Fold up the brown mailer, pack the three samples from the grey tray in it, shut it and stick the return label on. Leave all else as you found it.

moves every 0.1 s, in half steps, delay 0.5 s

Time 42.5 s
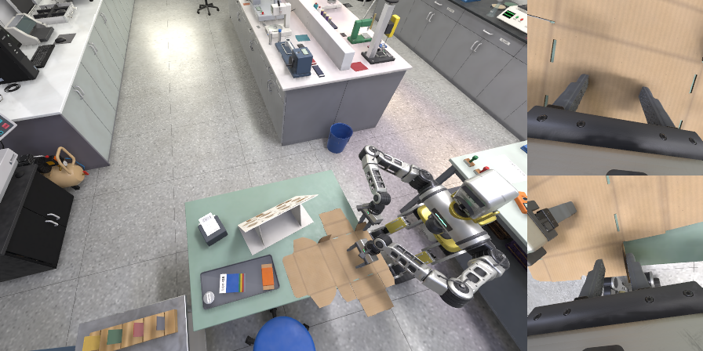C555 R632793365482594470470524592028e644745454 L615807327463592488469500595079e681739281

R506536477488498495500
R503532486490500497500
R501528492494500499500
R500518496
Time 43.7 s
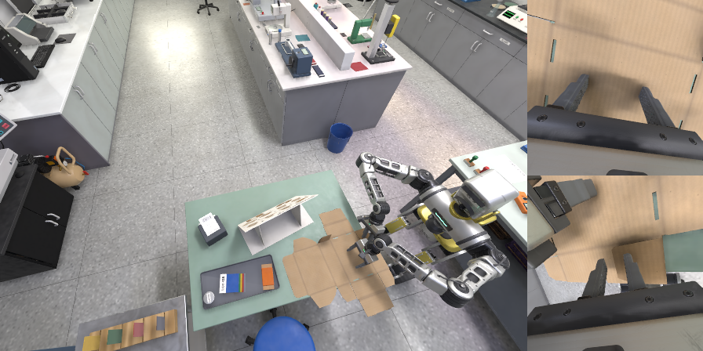C555 R636801351487589457472538588028e640751447 L615807327463592488469500595079e681739281

R447488484521502512512 L515466489502500496493
R445508442519502514500e471478412 L539454467504500498500
R451524416513500515511e471486392 L568466446506500496492
R452532404511500515500e476496386 L583484433507500493500
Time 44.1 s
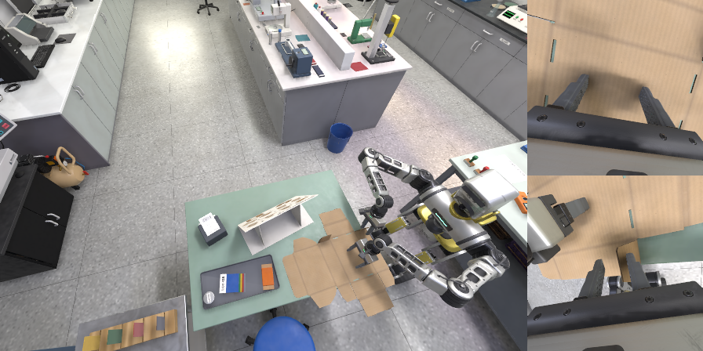C555 R633791362482593468470525592048e642745450 L615807327463592488469500595079e681739281

R454536404509502513507 L588494430507500493493
R463542419507502511500 L590498430507500493500e584498421
R473550440505500510500 L588500430507500491494e588502428
R483554465 L585506437507502491500e589512436
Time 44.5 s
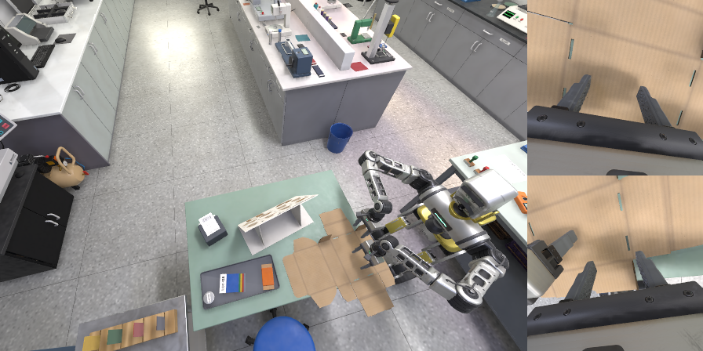C555 R622790356474595482469510595073e639740441 L621800323465593490469499595064e684736276

R493550485 L576514443507502493500e584520447
R498538496 L549528466
R500528498 L523540488
R500522500 L506536501500500498500
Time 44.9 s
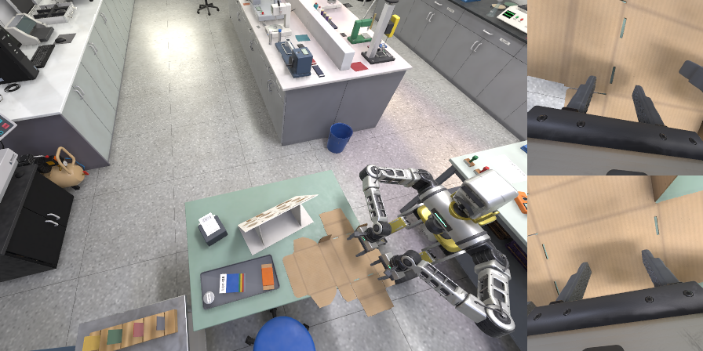C555 R614798338466593488470501595080e636741418 L640798308469595495469495595051e700734259

R500526500 L498524504
L495514506
L493506511
L493502513
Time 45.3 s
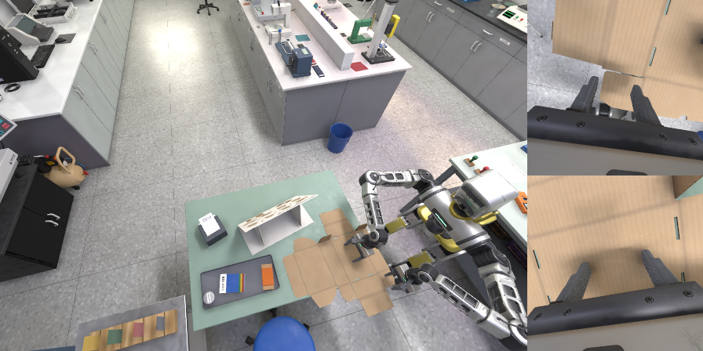C555 R612806335464593489469500595080e635746412 L653803299472596500470492595051e717738248

L493500515
L495494512502500500497
R500526500 L495486510504500502500
L495474510508500503500
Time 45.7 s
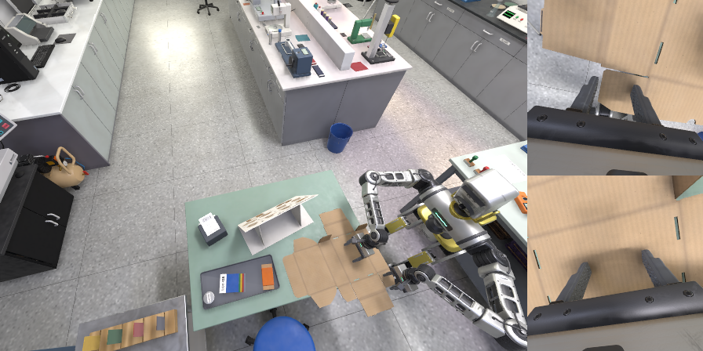C555 R612806335463592488469500595080e635746412 L653807300473596499470492595051e715740248

L493466513510502503500
L492458519512502503500
L490456523512500505500
L487458531512500505500
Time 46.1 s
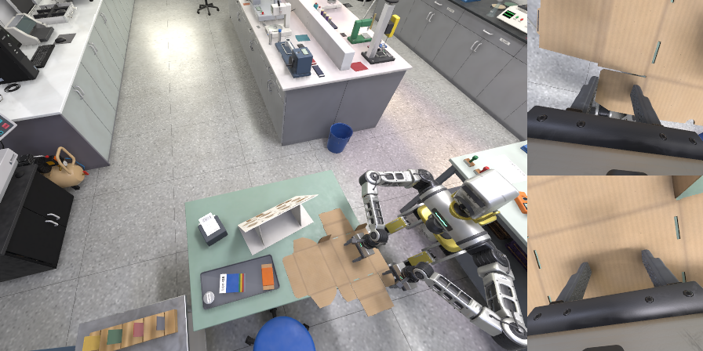C555 R612806335463592488469500595080e635746413 L653806301474596498469493595051e713739249

L488464529514502505500e501486506
L496480498514502503500
L507498465512500503500
L512526455
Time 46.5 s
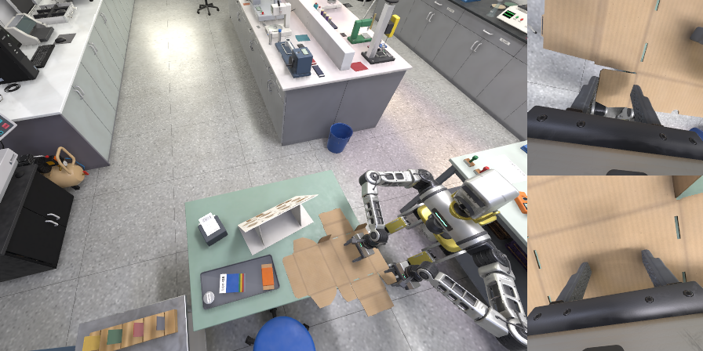C555 R612806335463592488469500595080e635746413 L652798303472596503469488594051e715738248

L511548463
L504558482
L498552498
L496534504
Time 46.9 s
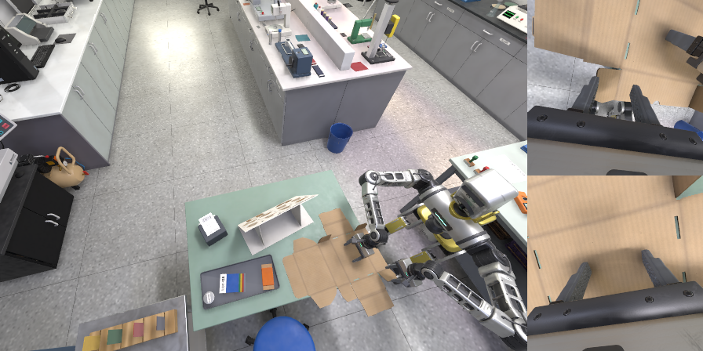C555 R612806335463592488469500595080e635746412 L651792305469594512470479593049e717736248

hold
hold
hold
hold
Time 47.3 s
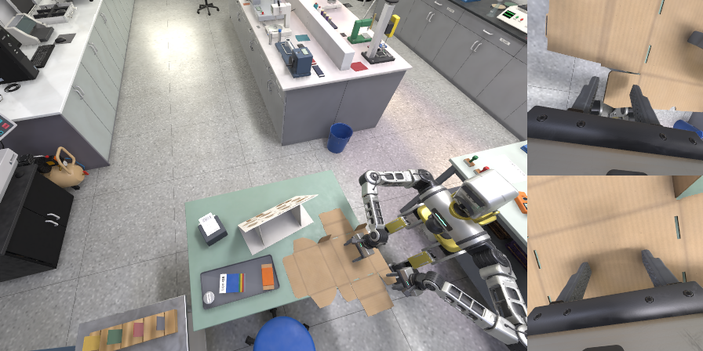C555 R612806335463592488469500595080e635746413 L653802299469594514470477593049e724742244

hold
L496502496
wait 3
L495494512
L490484525502498500500
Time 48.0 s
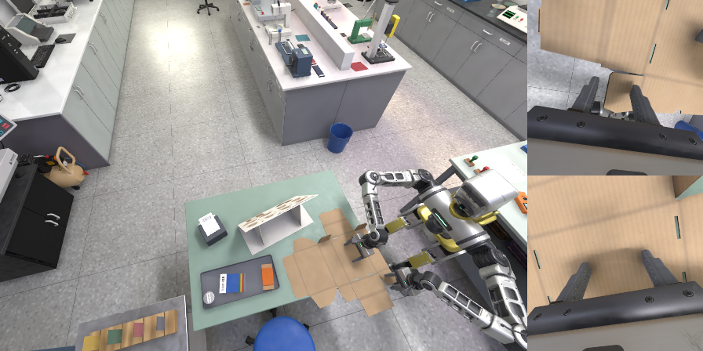C555 R612806335463592488469500595080e635746413 L653804300469594513470477593049e723743244

L487468531
L487458533500500500495
L486458543e468468521
L482466550502500500495e462468525
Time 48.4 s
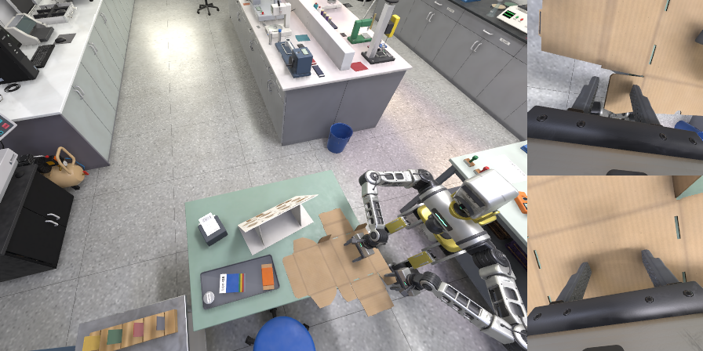C555 R612806335463592488469500595080e635746413 L653804300469594513470477593049e723744244

L482478550
L482488548502500500495
L482502548506500501500
L482514546510500503495
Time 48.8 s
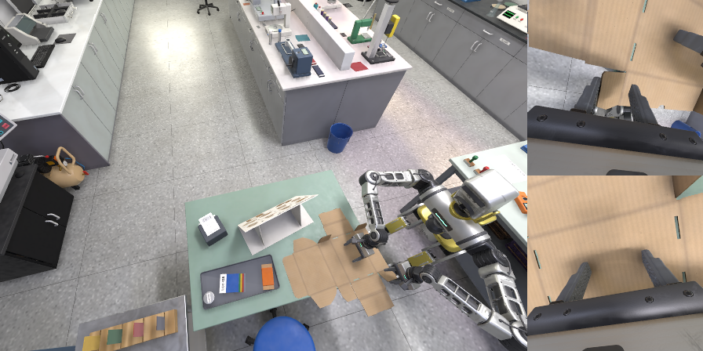C555 R612806335463592488469500595080e635746413 L651796306468594513470477592045e718740246

L485524541512500505500
L485532537514500505500
L489536531514502505500
L492538523512502503500
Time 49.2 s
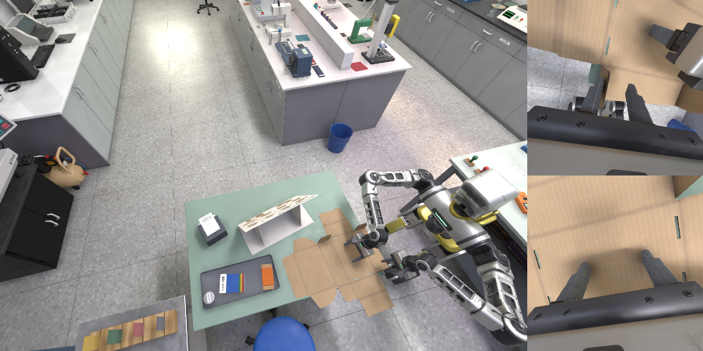C555 R612806335463592488469500595080e635746413 L647792317468594514470476592035e710735252

L495532512510500503500
L497526506508500501497
L496516502
L498504500e500494502
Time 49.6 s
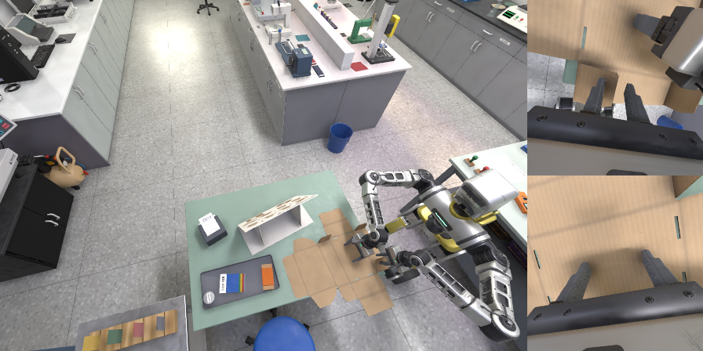C555 R612806335463592488469500595080e635746413 L644797326465591523470466589030e704738254

L499486492494500499500
L503468484490500497500
L507454467486500495500
L512456457481498494496
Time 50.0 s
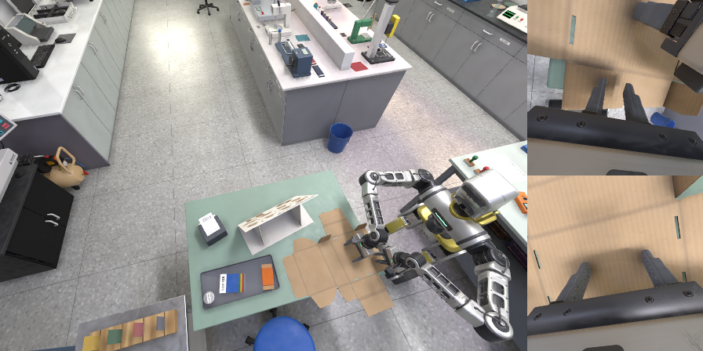C555 R612806335463592488469500595080e635746413 L643803329463588529472460587027e703743254

L519474460474498500500
L524492470468498507495
L524502474469498511496
L524502476469496511495
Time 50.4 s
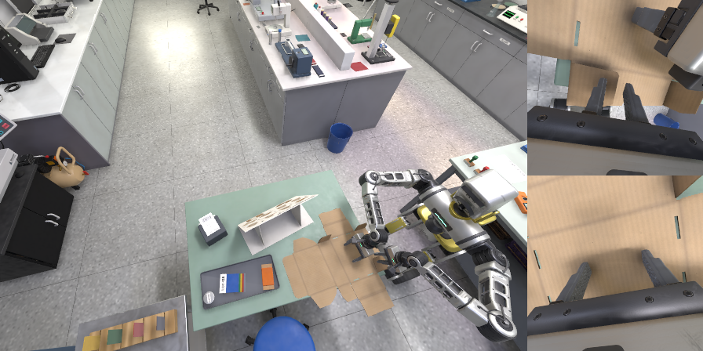C555 R612806335463592488469500595080e635746413 L644798326465590524471465589027e704740254

L524502476469496511500
L522500480473498510500
L513500487484498505500
L503500494494498502500e499488506
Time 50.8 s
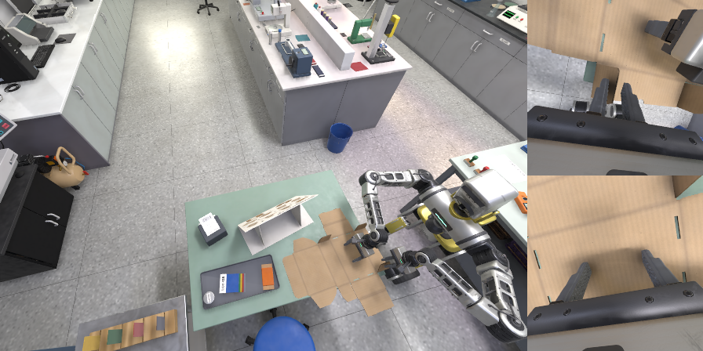C555 R612806335463592488469500595080e635746413 L650793318462592503470484594019e707732255

L498502498
L498502500500500500495
hold
L498502500500500498497
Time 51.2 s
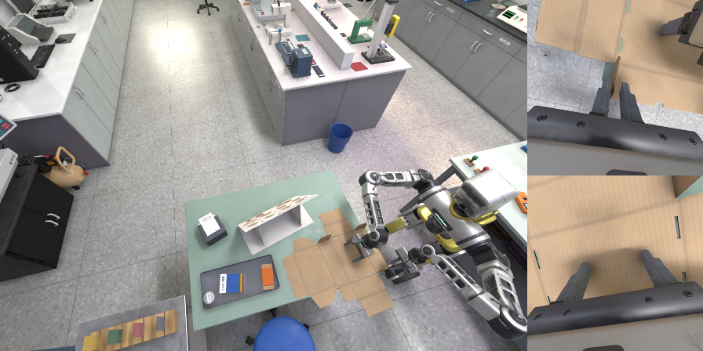C555 R612806335463592488469500595080e635746413 L654793314456589486469499595016e706728257

hold
L498502498500500500497
L498502498
hold
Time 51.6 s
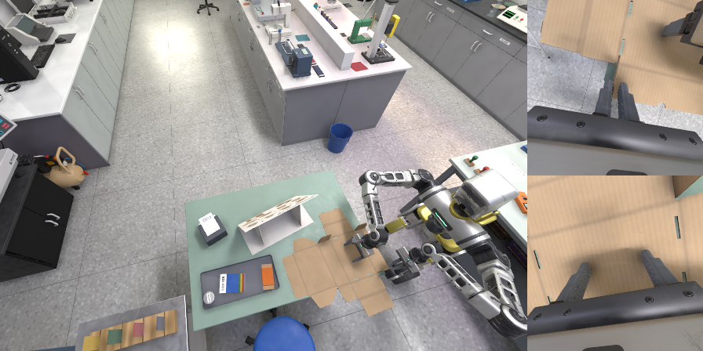C555 R612806335463592488469500595080e635746413 L655793314455588485468500595011e706727258

L494500499500500498500
L490496497
L479490492502500496505
L467482489503500494500
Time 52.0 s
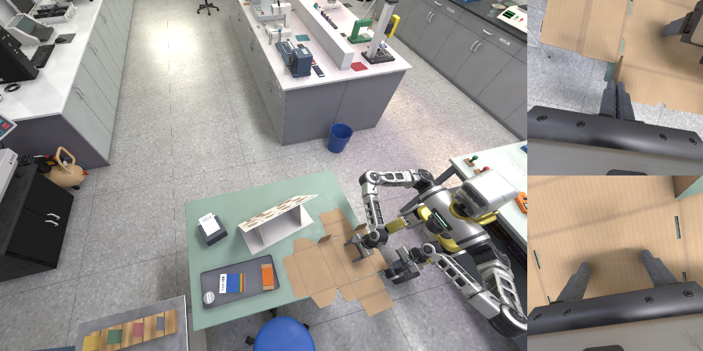C555 R612806335463592488469500595080e635746413 L655793314455588485468500595002e706727258

L453482486503500492500
L444484483503500492500
L438490481503500492500
L434500479503498490500
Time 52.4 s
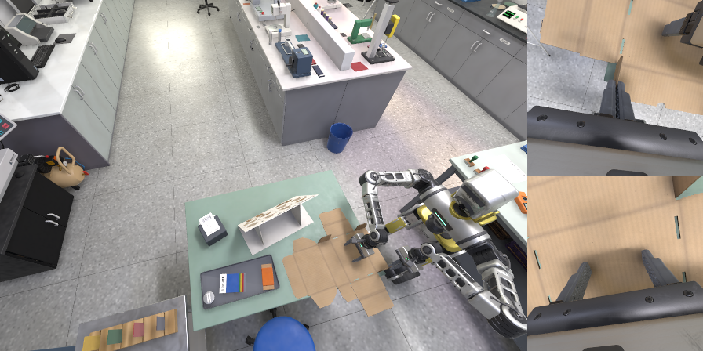C555 R612806335463592488469500595080e635746413 L654793314457589485469501595002e706727258

L436510479503498490500
L438520479503498490500
L444532481503498490500
L449538484503498490500
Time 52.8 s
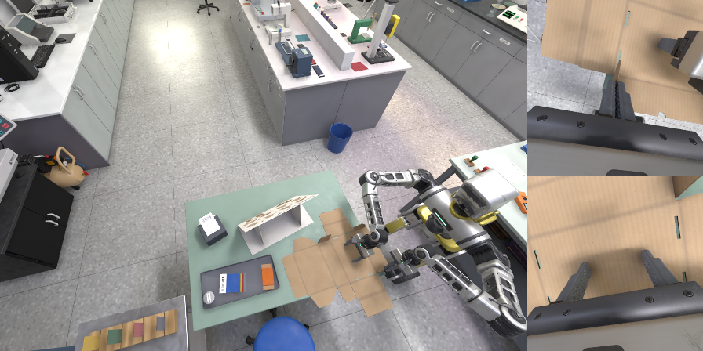C555 R612806334463592488470500595080e635746412 L644789311466593489470500595003e704728259

L461540487501498492500
L471538490501500492527e479514516
L483528493
hold
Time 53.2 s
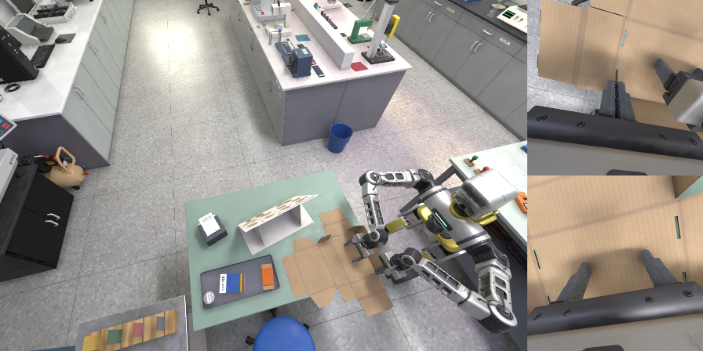C555 R612806334463592488470500595080e635746412 L632792307475596492469500595003e698732262

hold
L498502500
hold
L498502500
